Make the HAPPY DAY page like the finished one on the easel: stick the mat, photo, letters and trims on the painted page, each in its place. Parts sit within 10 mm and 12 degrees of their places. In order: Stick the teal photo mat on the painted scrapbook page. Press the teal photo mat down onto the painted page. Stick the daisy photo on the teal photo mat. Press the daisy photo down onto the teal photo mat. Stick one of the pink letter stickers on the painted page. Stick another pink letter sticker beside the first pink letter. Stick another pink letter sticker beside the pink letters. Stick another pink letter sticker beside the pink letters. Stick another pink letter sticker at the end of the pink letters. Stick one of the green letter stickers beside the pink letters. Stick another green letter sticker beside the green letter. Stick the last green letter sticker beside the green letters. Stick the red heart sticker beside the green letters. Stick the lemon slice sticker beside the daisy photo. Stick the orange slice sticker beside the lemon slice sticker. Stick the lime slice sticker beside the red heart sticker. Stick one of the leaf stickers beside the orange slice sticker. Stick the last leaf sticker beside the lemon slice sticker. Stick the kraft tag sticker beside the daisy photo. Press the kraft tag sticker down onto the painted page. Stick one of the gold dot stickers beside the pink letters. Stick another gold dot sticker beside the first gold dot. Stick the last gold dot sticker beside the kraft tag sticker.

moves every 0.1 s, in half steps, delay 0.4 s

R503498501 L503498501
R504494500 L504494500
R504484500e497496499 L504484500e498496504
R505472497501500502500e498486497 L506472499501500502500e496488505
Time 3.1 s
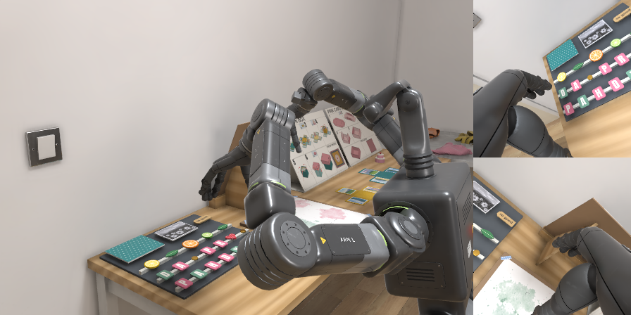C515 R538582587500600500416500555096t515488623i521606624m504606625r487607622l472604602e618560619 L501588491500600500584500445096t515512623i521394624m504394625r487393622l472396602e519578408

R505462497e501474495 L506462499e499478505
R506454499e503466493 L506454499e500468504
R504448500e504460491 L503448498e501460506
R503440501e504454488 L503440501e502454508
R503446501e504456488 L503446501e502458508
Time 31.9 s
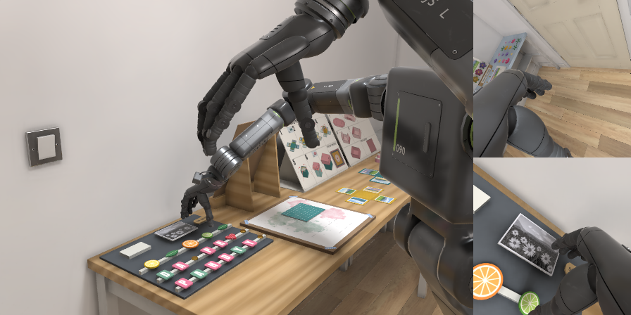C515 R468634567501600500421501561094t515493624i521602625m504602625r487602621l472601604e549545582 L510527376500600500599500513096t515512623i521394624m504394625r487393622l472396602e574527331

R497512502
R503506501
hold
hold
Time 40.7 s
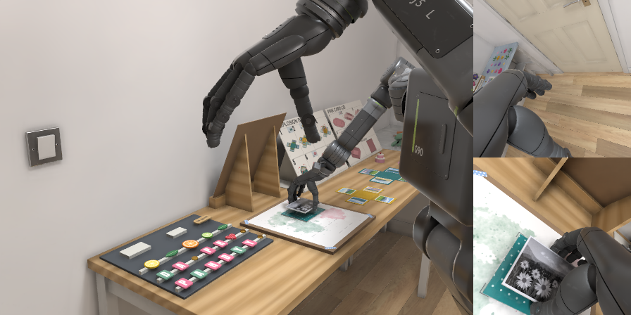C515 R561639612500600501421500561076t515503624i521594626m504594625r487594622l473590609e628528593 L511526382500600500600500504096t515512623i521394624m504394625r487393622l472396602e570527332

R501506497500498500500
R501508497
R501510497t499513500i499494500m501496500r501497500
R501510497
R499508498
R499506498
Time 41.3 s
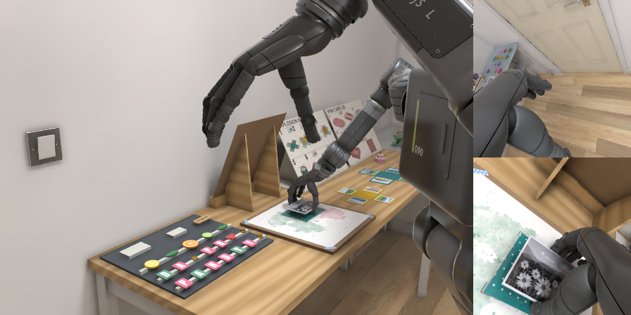C515 R561640612500600500420500561076t515503624i521594626m504594625r487594622l473590609e627529593 L511526382500600500600500504096t515512623i521394624m504394625r487393622l472396602e570527332

R499506498
R499506498
R499506498
R499498498
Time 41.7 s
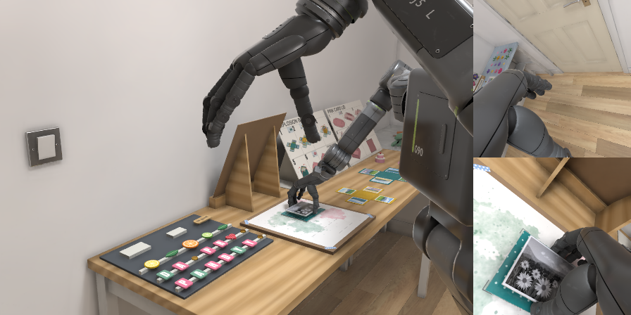C515 R561642612500600500420500561076t515503624i520593625m505594625r488593621l473590609e627531593 L511526382500600500600500504096t515512623i521394624m504394625r487393622l472396602e570527332

hold
hold
hold
hold
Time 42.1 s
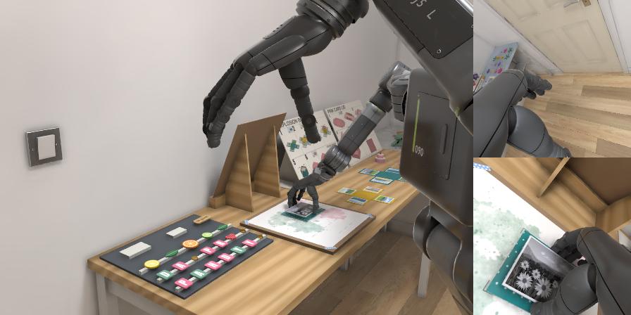C515 R561643612500600501421499561076t515503624i520593625m504594625r488593621l473590609e626531593 L511526382500600500600500504096t515512623i521394624m504394625r487393622l472396602e570527332

hold
Rt500507500i500497500m500498500r500499500
R500498500t500501500i500499500m500499500r500499500l500501500
Rt500499500i500501500m500501500r500501500
Rt500499500i500502500m500502500r500502500l500502499
Rt500498500i500503500m500503500r500503500l500502499
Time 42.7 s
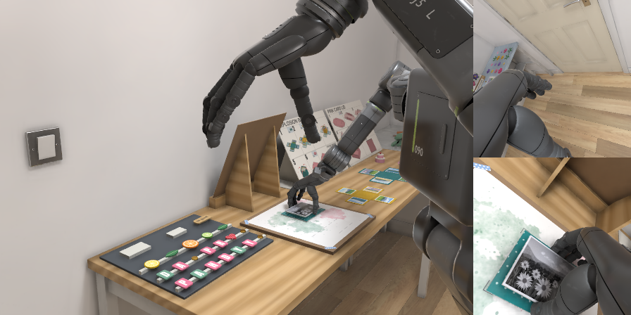C515 R561642612500600501420499561076t515503624i520593625m505594625r488593621l473590609e627531593 L511526382500600500600500504096t515512623i521394624m504394625r487393622l472396602e570527332

Rt500498500i500503500m500503500r500503500l500503499
Rt500496500i500503500m500504500r500503500l500504499
Ri500501500
Ri500499500
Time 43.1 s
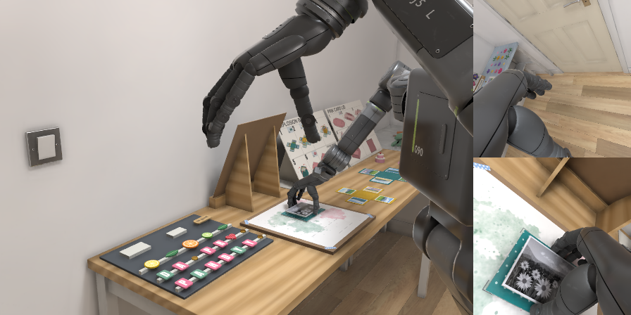C515 R561642612500600500420500561080t515500624i520596625m505596625r488595621l473591608e627531593 L511526382500600500600500504096t515512623i521394624m504394625r487393622l472396602e570527332

Rt500499500i500499500m500499500l500504498
R499496498
R499492498
R499486498
R499480498
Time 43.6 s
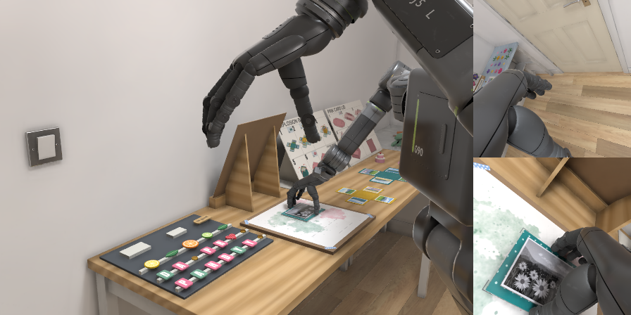C515 R561642612500600500420500561087t515496624i520597625m505599625r488598621l473594607e627531593 L511526382500600500600500504096t515512623i521394624m504394625r487393622l472396602e570527332

R499482498
R498488497l499503499
hold
hold
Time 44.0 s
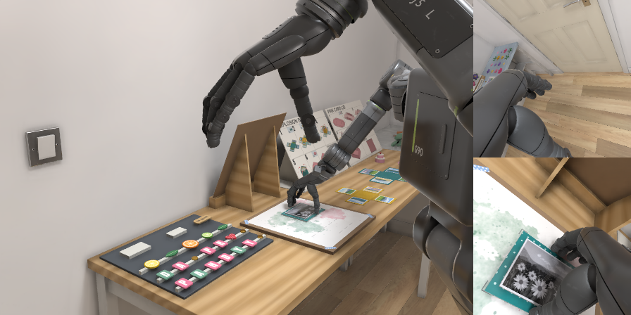C515 R561640612500600500421500561087t515496624i520597625m505598625r488598621l473595607e627529593 L511526382500600500600500504096t515512623i521394624m504394625r487393622l472396602e570527332

hold
R513498490
R525498480
R534500472
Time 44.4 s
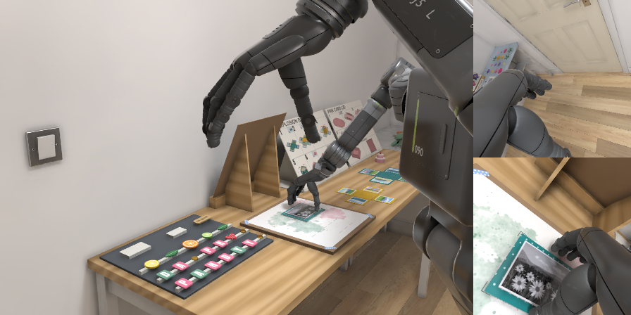C515 R561639612500600500421500561087t515496624i520597625m505598625r488598621l472598606e628529593 L511526382500600500600500504096t515512623i521394624m504394625r487393622l472396602e570527332

R533504473
R520508483
R506512491
R499512498
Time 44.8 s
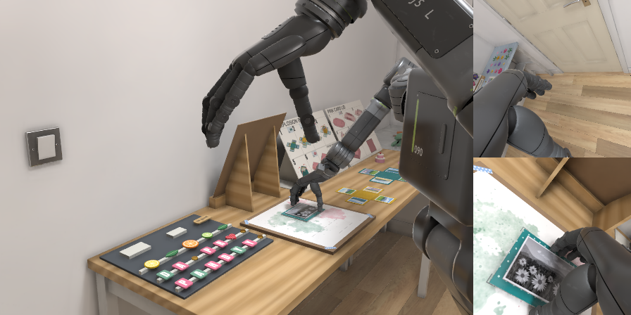C515 R565639609500600500420500561087t515496624i520597625m505598625r488598621l472598606e632528592 L511526382500600500600500504096t515512623i521394624m504394625r487393622l472396602e570527332

R499510498
R499506498
Rm500500501
hold
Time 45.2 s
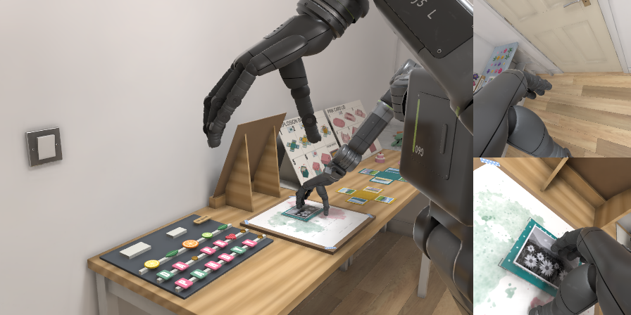C515 R568642607500600501420499561087t515496624i520597625m505598625r488598621l472598606e634530591 L511526382500600500600500504096t515512623i521394624m504394625r487393622l472396602e570527332

hold
R500498500
R500492500m499499501
R497480499
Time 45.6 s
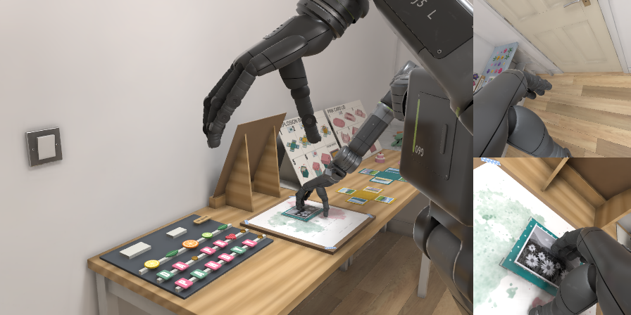C515 R568642607499600501421498561087t515496624i520597625m504598625r488598621l472598606e634531591 L511526382500600500600500504096t515512623i521394624m504394625r487393622l472396602e570527332

R495468496
R489450486
R484438477m501500499
R477446470
R477464470
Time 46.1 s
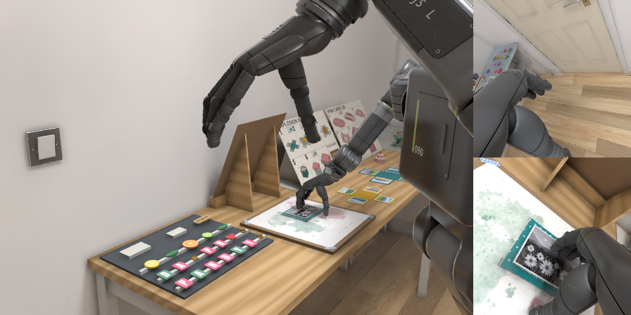C515 R568640607500600501420499561086t515496624i520597625m503597626r488598621l472598606e634528591 L511526383500600500600500504096t515512623i521394624m504394625r487393622l472396602e570527332

R483484480m500501500
hold
hold
hold
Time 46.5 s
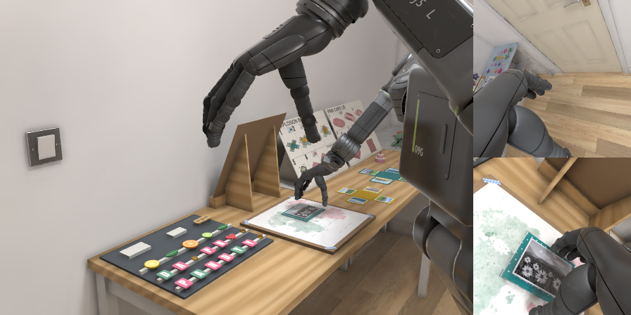C515 R565630602500600501420500561086t515496624i520597625m504597625r488598621l472598606e634521590 L511526382500600500600500504096t515512623i521394624m504394625r487393622l472396602e570527332

R499498498
Ri500501500m500499500
Rt500498500i499503500m500488499r500492500l500499501
Rt500495500i497506499m500461484r500466493l502480505
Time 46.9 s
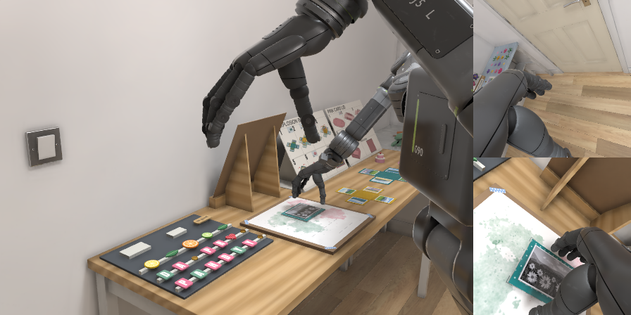C515 R564629601500600500420500561086t515496624i520597625m504598625r488598621l472598606e634521590 L511526382500600500600500504096t515512623i521394624m504394625r487393622l472396602e570527332

Rt500493500i495507499m502450461r501447470l506452494
Rt500494499m502462454r502453453l507443468
Rm502484467r502476454l504464453
Rr501494477l501488463
Rm500499495l499501482
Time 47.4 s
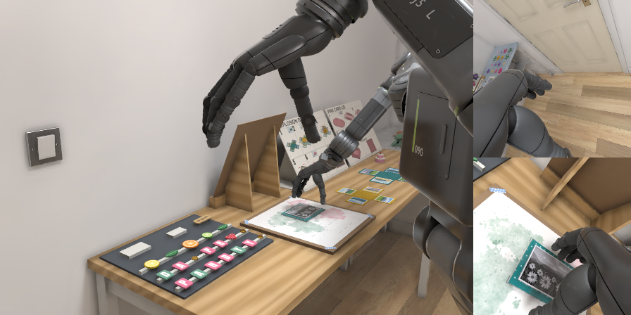C515 R564629601500600500420500561079t515492624i519602625m504571617r488576619l473586609e634521590 L511526382500600500600500504096t515512623i521394624m504394625r487393622l472396602e570527332

Rr500500498l500500494
Rr500500498l500501497
Rr500500496l501500498
Rr500500498
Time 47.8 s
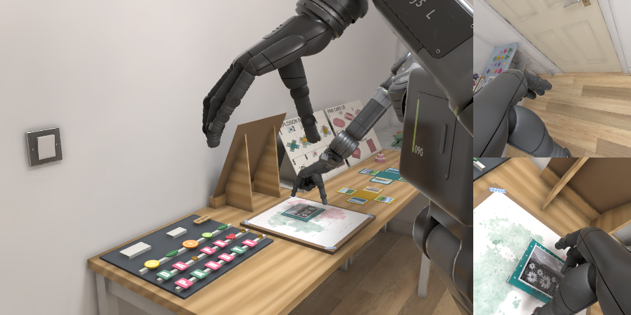C515 R564628601500600500420500561072t515488623i515605624m506544576r490540570l478538565e634521590 L511526382500600500600500504096t515512623i521394624m504394625r487393622l472396602e570527332

Rr500500498
hold
hold
hold
hold
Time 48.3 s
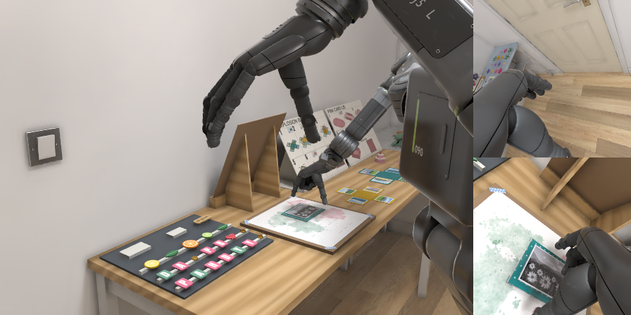C515 R564629601500600500420500561072t515488623i515605624m506543575r490540567l479539560e634521590 L511526382500600500600500504096t515512623i521394624m504394625r487393622l472396602e570527332

R498498497t500502501i499497501
R488498488t500511502i499489502
R478498476t501515501i500484499
R463498459t500512501i500487498
R450496444t500508500i500490491
R433496428i501490485
R424496418i501493489
R421496412t500504494i500497493
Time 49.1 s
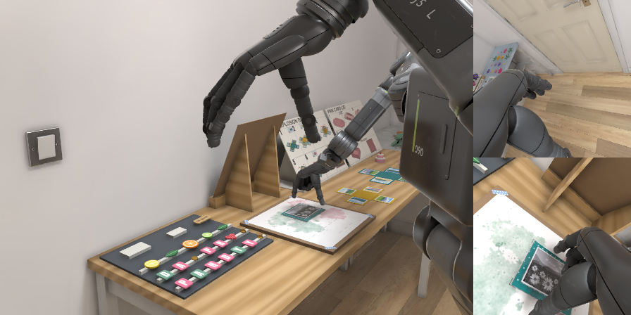C515 R561628598500600500421500561054t515498624i515591625m506543575r490540567l479539560e631522591 L511526382500600500600500504096t515512623i521394624m504394625r487393622l472396602e570527332

R420496411t501509487i500499496
R420496411t501511487i499499500
R420496411t501507498i501495497m500500498r500501498l500501499
R421496412t499499499i500499499m500500499r500500499l500501500
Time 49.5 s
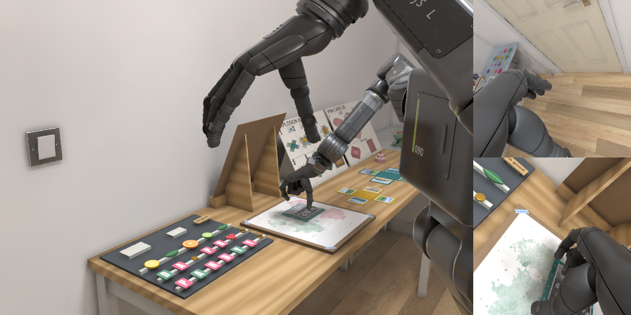C515 R548628584500600500420500561043t515504624i516580611m506543575r490540567l479539560e619528594 L511526382500600500600500504096t515512623i521394624m504394625r487393622l472396602e570527332

R419496413t499500497i500501500
R421496412t499502495i500499499l501500500
R421496412t500499497i500501500m500500501l500499500
R420496411498500501500t500499500e392534461
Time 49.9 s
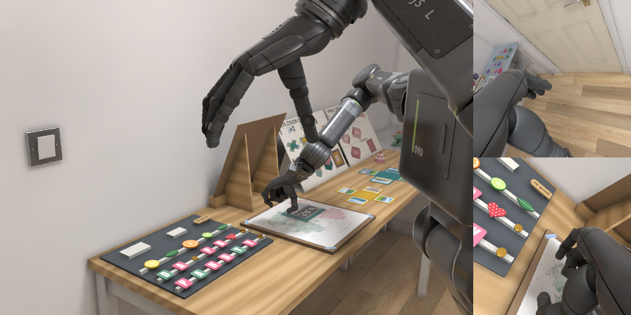C515 R533628567500600500421500561030t516515615i516577608m506544574r490540566l479539559e599537595 L511527382500600500600500504096t515512623i521394624m504394625r487393622l472396602e570527332

R421498412t501500497i500502500e394528452
R423500411e396526444
R424502413e400524437
R423508411500500500500
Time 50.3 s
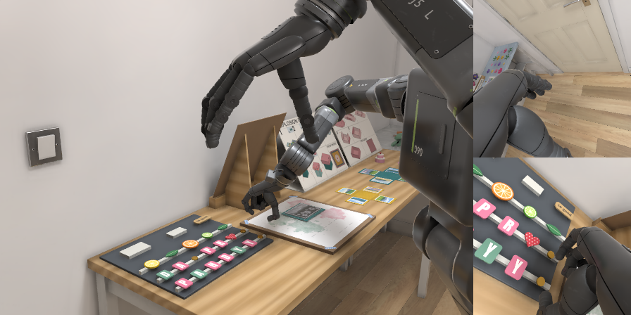C515 R517627550500600500421500561031t515515611i516577608m506543574r490540566l479539559e578545589 L511527382500600500600500504096t515512623i521394624m504394625r487393622l472396602e570527332

R425514415t500500499
R433536424
R445554437
R467564461
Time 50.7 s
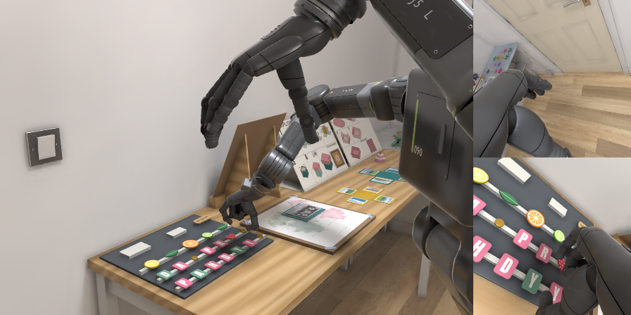C515 R501628532500600500421500561031t516515608i516579608m506543574r490540566l478539559e558550577 L511527382500600500600500504096t515512623i521394624m504394625r487393622l472396602e570527332

R488562484
R499544498
R501526502e497508490
hold
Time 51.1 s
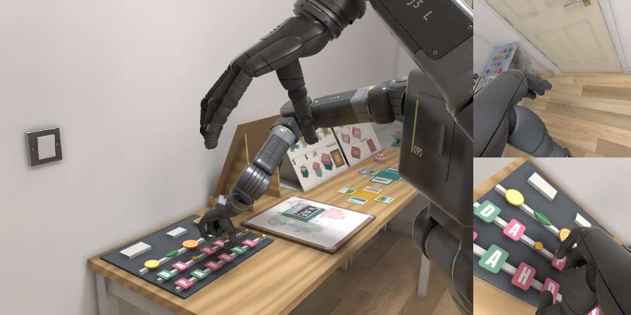C515 R489636518501600500421501561031t516515607i516579608m506543574r490540566l478539559e547557564 L510527382500600500600500504096t515512623i521394624m504394625r487393622l472396602e570527332

R501502502
hold
hold
hold
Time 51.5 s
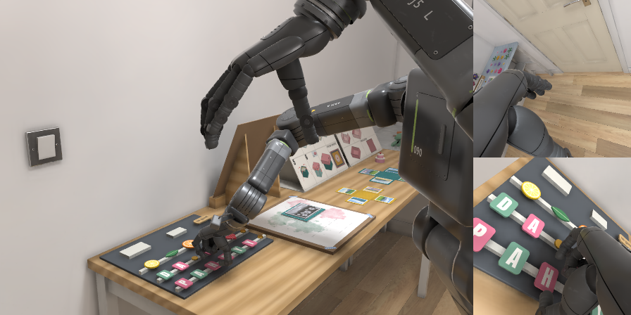C515 R488644517500600500421500561031t516515607i516579608m506543574r490540566l478539559e546560562 L511527382500600500600500504096t515512623i521394624m504394625r487393622l472396602e570527332

hold
hold
R505498504
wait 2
R503498501
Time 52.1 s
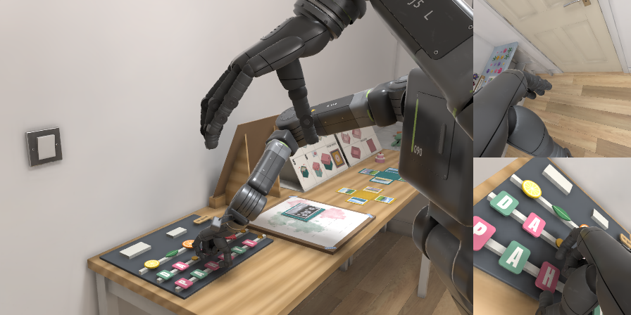C515 R488644517500600500421500561031t516515607i516579608m506543574r490540566l478539559e546560562 L511527382500600500600500504096t515512623i521394624m504394625r487393622l472396602e570527332

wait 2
R501506502t500504499i500495500
R502512503t500505499
R504512502i500495500
Rt501504500i501495500
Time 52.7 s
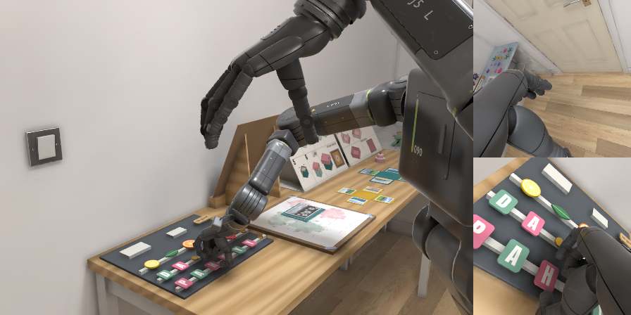C515 R488644518500600500421500561031t516515607i516579608m506543574r490540566l478539559e547560562 L511527382500600500600500504096t515512623i521394624m504394625r487393622l472396602e570527332

Rt501503500i501495500
Ri501495500
Rt500497500i501495500
Rt500499500i500498499
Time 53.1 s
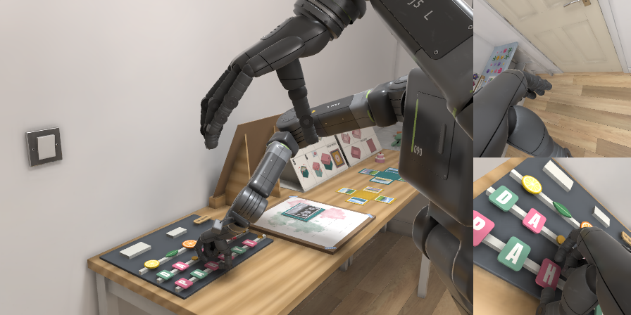C515 R488646518500600500421500561023t516520606i517573608m506543574r490540566l478539559e547561562 L511527382500600500600500504096t515512623i521394624m504394625r487393622l472396602e570527332

Rt500502499i500497498m500500497r500501498l501501498
R502498499r500500497
Rt500504499i500496499m500500497l501501497
Rt500504499i501494499m500500497r500500497
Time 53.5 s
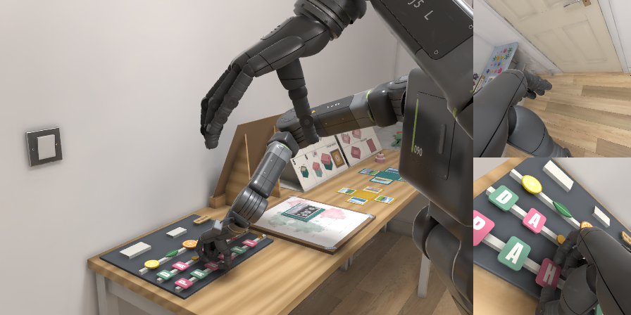C515 R488646518500600500421500561022t517520606i517569608m506543574r490540566l478539559e547561562 L511527382500600500600500504096t515512623i521394624m504394625r487393622l472396602e570527332

Rt500504499i501493498m500500497r500500497l500500498
Rt500504499m500500497l500500498
Rm500500497r500500497l500500498
hold
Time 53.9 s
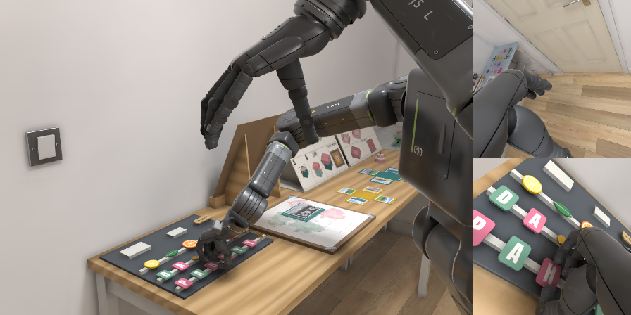C515 R488646518500600500421500561020t517521607i517570608m506544570r490540562l479540556e547561562 L511527382500600500600500504096t515512623i521394624m504394625r487393622l472396602e570527332

R503492501t500505498m500500497r500501497l500501498
R504482502
R513468511m500500497l500501498
R527460521
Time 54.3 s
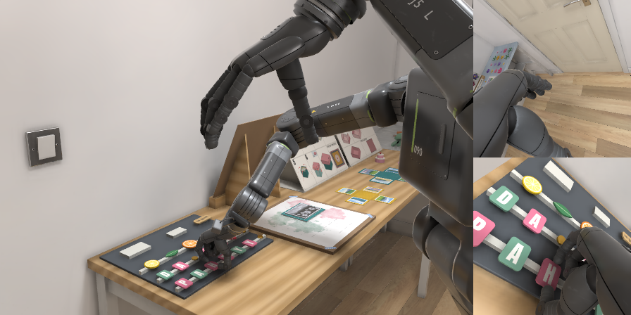C515 R488646518500600500421500561020t517521607i517570608m506544567r490540559l479540554e547561562 L511527382500600500600500504096t515512623i521394624m504394625r487393622l472396602e570527332

R553464540m500501498r500501499l500501498
R577476556e553474564
R591488569e566474570
R594492569r499501499e574474567
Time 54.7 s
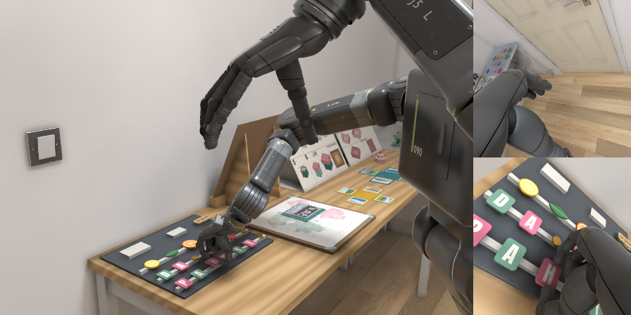C515 R490641519500600500421500561020t517521607i517570608m506544564r490541557l478541552e549559565 L510527382500600500600500504096t515512623i521394624m504394625r487393622l472396602e570527332

R594496569e578474563
R594498569
R594498569
R594498569
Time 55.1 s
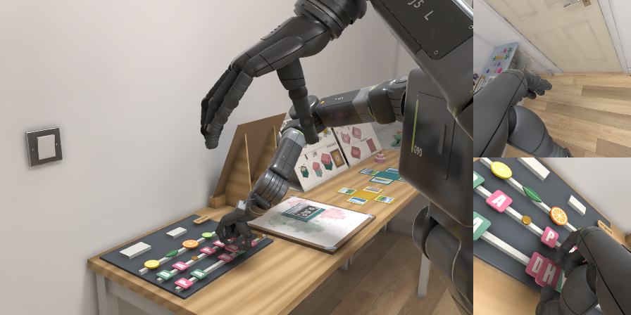C515 R506638531500600500421500561021t517521607i517570608m506545563r490542556l478542551e561554578 L511527382500600500600500504096t515512623i521394624m504394625r487393622l472396602e570527332

R594500569
R593500568
R591500569
R591502569
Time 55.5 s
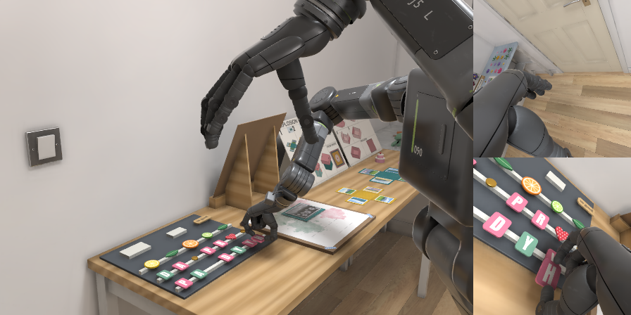C515 R527638547500600500421500561021t517521607i517570608m506545563r489542556l478542551e578548589 L511527382500600500600500504096t515512623i521394624m504394625r487393622l472396602e570527332

R590504567
R589506565
R577512556499500498500
R558520542
